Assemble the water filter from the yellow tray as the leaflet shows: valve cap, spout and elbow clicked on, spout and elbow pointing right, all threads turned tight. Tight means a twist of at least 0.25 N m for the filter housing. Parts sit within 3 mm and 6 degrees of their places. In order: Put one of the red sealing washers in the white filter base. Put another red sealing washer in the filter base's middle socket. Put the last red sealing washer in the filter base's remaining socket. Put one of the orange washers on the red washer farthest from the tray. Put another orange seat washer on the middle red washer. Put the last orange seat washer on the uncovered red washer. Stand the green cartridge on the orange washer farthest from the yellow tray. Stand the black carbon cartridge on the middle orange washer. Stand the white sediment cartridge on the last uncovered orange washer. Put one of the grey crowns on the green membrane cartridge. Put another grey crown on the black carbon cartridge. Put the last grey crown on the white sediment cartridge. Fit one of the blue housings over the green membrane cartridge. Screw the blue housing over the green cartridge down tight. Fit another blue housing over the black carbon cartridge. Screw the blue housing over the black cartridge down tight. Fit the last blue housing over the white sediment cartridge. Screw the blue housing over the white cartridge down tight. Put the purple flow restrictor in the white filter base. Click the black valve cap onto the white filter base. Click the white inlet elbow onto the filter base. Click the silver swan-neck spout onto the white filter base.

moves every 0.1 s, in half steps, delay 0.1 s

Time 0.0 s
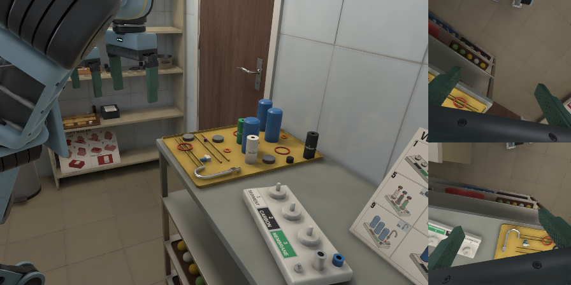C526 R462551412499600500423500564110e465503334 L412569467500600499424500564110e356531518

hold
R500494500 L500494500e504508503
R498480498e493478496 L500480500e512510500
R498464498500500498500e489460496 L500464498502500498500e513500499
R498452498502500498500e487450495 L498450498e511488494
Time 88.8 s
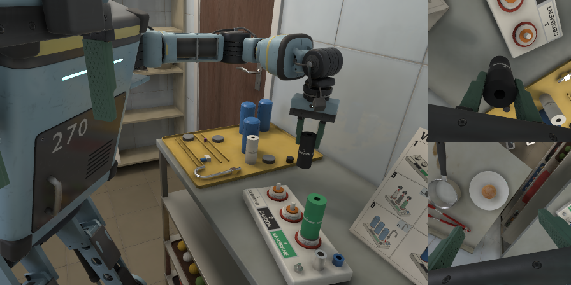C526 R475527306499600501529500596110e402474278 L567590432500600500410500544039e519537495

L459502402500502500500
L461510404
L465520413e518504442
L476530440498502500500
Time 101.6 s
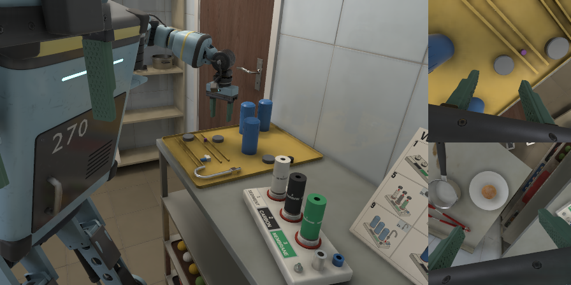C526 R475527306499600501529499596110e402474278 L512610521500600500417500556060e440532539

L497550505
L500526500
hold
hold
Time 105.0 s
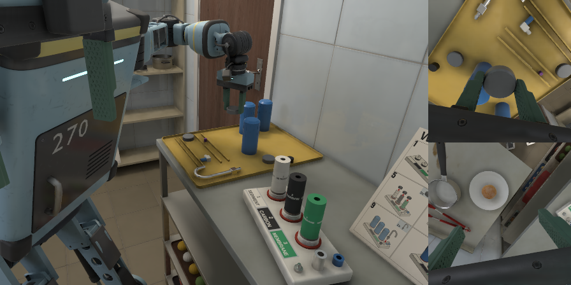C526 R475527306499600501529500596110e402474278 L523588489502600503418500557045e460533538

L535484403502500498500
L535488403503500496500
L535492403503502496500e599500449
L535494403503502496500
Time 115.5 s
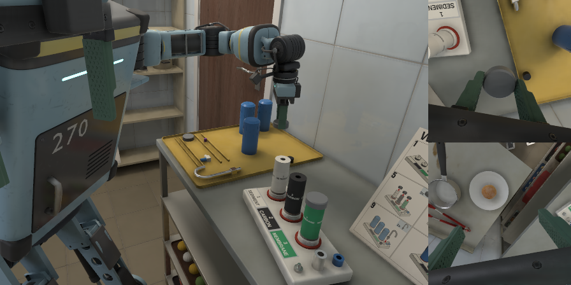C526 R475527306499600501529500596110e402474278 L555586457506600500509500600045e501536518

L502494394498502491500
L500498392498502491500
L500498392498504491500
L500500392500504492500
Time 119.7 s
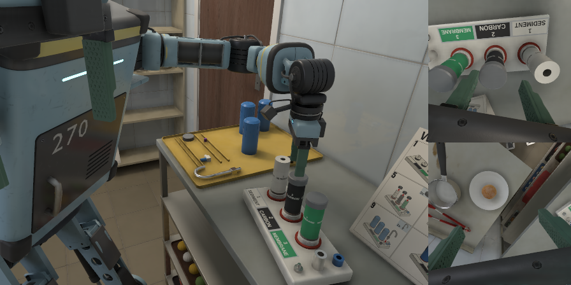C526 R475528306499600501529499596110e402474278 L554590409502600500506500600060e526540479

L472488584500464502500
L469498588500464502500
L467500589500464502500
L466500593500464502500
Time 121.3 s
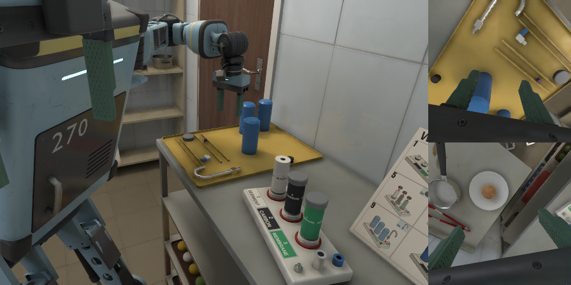C526 R475527306499600501529499596110e402474278 L516588488501600500418501558060e461532538

L433514578500472502500e383486502
L433514576500470500500e385486494
L429524575502470500500e391488485
L430530571502470500500e396488478
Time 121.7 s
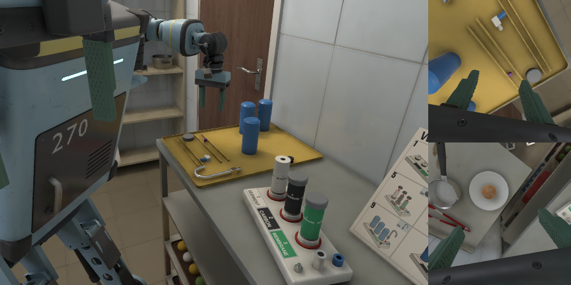C526 R475527306499600501529499596110e402474278 L502592505500600500407500538060e435529539

L429538567500470502500e408490473
L436550560500472500500e424496474
L444564552500474500500e443502480
L457576538500480500500e472508488
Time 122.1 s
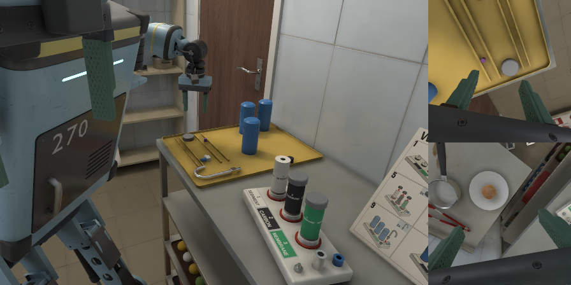C526 R475527306499600501529499596110e402474278 L487602519500600500401500516060e414528533

L472582527500486500500e493514496
L487570514502492500500e505516503
L495550505e511514506
L498524500500500500500
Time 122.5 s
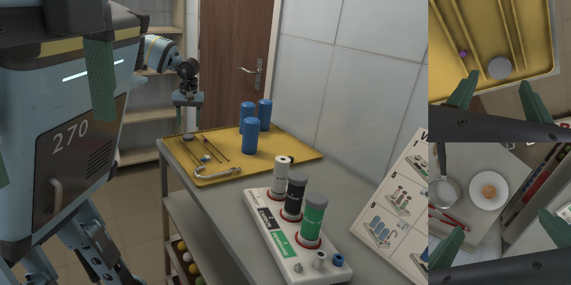C526 R475528306499600501529500596110e402474278 L481618524500600500400500507060e411530532

L500506500
hold
hold
L502516500
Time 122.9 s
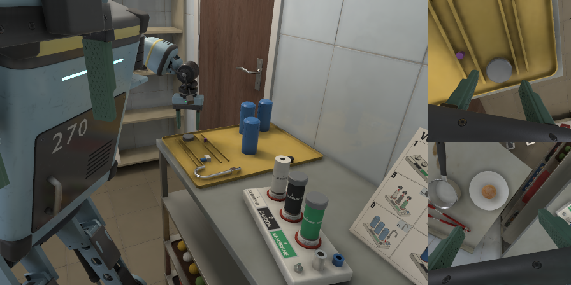C526 R475528306499600501529500596110e402474278 L481620524500600500400500507060e412531533

L502532502
L502536502
L502532500e511514504
L500526500e507514504
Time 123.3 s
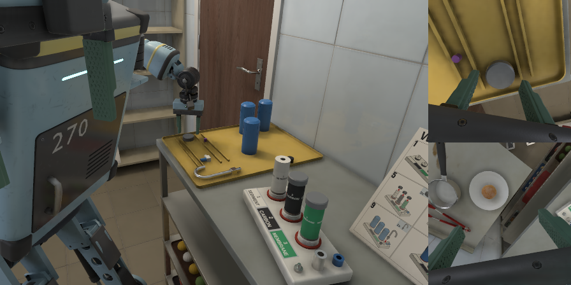C526 R475527306499600501529500596110e402474278 L482626525500600500400500507060e415532534

L500520500
L500510500
hold
hold
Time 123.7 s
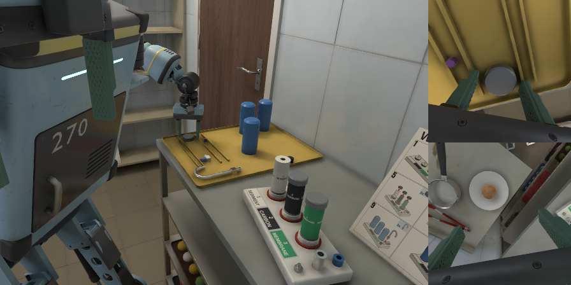C526 R475528306499600501529500596110e402474278 L482629525500600500400500507060e416534534

L500500500500500500478
hold
hold
hold
hold
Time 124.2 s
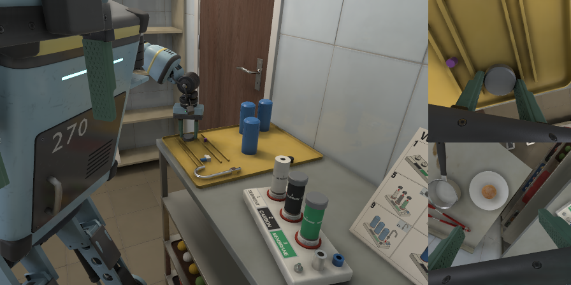C526 R475527306499600501529500596110e402474278 L482629525500600500400500507045e416534534

hold
L500500500500500500490
L500488500
L500468500
L500444498e479484492
L505426495e476482489
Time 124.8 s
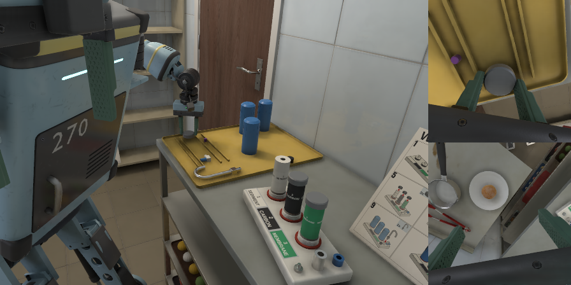C526 R475527306499600501529500596110e402474278 L482625525500600500400500507045e415533534

L512414490e488480491
L522408482500502500500e496480497
L534408474e513486505
L546416467502504500500e536492514
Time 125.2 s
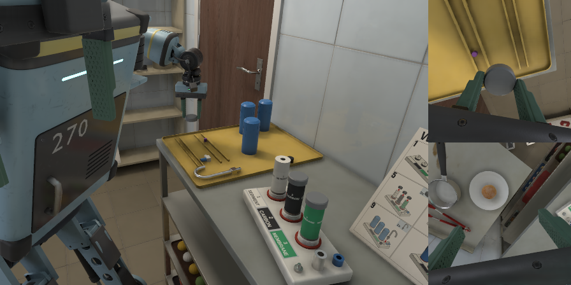C526 R475527306499600501529500596110e402474278 L485605522500600500400500508045e412529532

L556428455504506501500e559498521
L564440446502506500500e579502525
L572452441502506500500e593506526
L575462436504508499500e606508522
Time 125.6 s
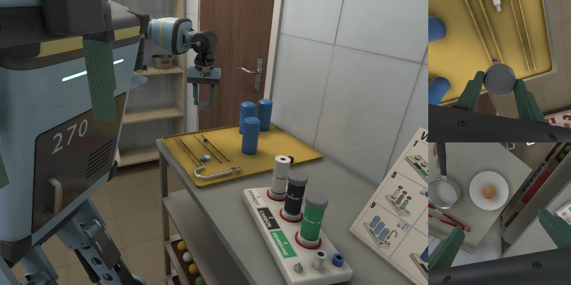C526 R475527306499600501529500596110e402474278 L498590512500600502401500512045e423528536

L574472432504510499500e614510514
L570478429502510498500e618512502
L569486423504508499500
L568488420504508499500
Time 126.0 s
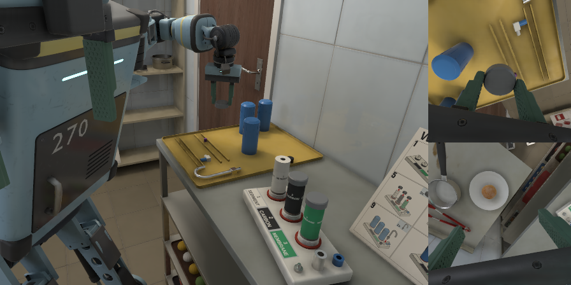C526 R475528306499600501529500596110e402474278 L514584496501600505402500519045e448530539

L564492419504510499500
L559496414504512499500
L555498413505510497500
L551498413505510497500
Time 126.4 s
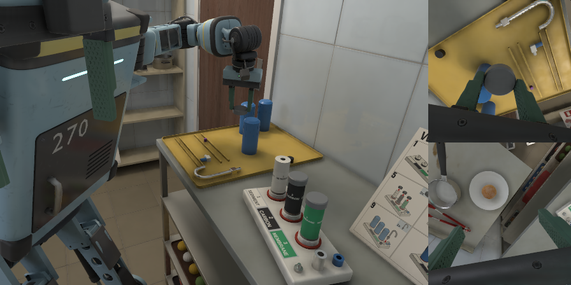C526 R475527306499600501529500596110e402474278 L528583478502600509404499526045e475534534

L548498408502512498500
L546500405502512498500e593508436
L542500407505510497500
L538498406505510497500
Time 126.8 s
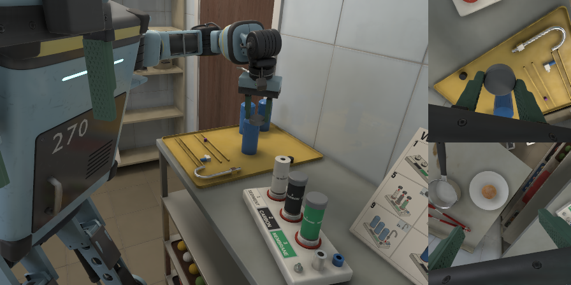C526 R475527306499600501529500596110e402474278 L538583458504599511406500534045e498537521

L537502403505512497500
L535502401505512497500
L532508407502510498500e556500416
L529518412502508498500e545488420
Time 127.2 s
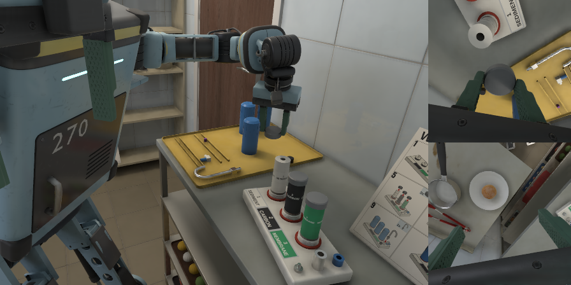C526 R475527306499600501529500596110e402474278 L546583436506599515409499542045e515539503

L522530433502506498500e531492439
L514536464
L504534489
hold
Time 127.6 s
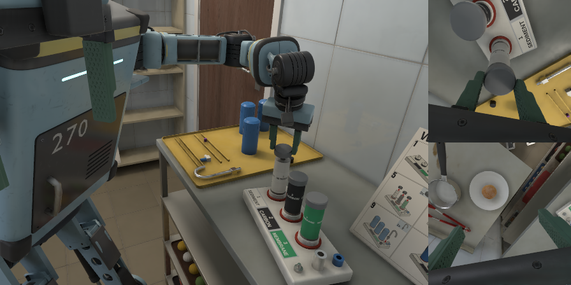C526 R475528306499600501529500596110e402474278 L550590424507598516411499545045e522538489

hold
L500500500
hold
L500506500
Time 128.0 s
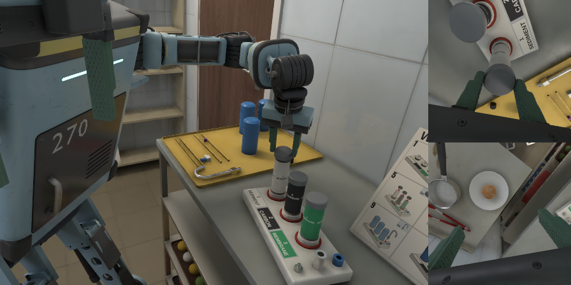C526 R475527306499600501529500596110e402474278 L550591424507598516411500545045e522539489

L502512502
L502514502
L502512502500500498500
L502508502
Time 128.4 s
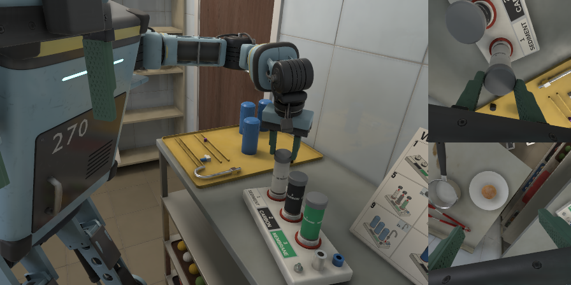C526 R475527306499600501529500596110e402474278 L551593425508598516411500545045e522540489

L502502502
L501500504
L503500507
L503504505498500502500
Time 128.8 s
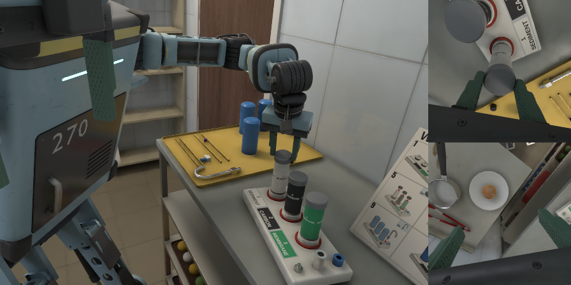C526 R475527306499600501529500596110e402474278 L551594425508598516411500545045e522540490

L502506502493500505500
L500508500489500506500
L500508500486500507500
L500510500486500507500
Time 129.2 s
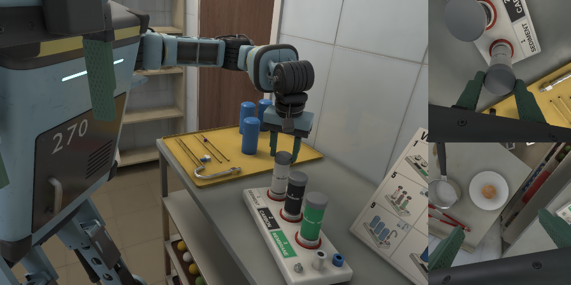C526 R475527306499600501529500596110e402474278 L551595426505599510411500545045e521541492

L498510500484500507500
L498508498489500506500
L500504500
hold
